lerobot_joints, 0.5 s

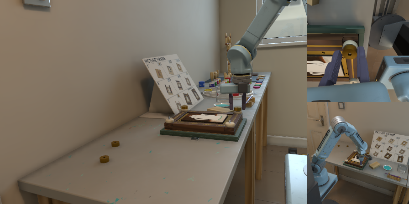R joints 77 26 37 125 -38 43 -135, 327 -290 69, 0 0 -100, -98 -22 0, 32. Torso joints 397. Base. Camera 203 691 304, 44 -87 -20, -90 -43 -7
{"j1.pos": 77.3, "j2.pos": 26.0, "j3.pos": 37.4, "j4.pos": 125.1, "j5.pos": -37.8, "j6.pos": 42.8, "j7.pos": -134.5, "grip.pos": 45, "t1.pos": 397.0, "forward.pos": 0.0, "left.pos": 0.0, "turn_left.pos": 0.0}

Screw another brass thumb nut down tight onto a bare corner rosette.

{"j1.pos": 82.1, "j2.pos": 28.7, "j3.pos": 44.0, "j4.pos": 123.7, "j5.pos": -44.1, "j6.pos": 45.7, "j7.pos": -161.5, "grip.pos": 45, "t1.pos": 397.0, "forward.pos": 0.0, "left.pos": -0.2, "turn_left.pos": 0.0}
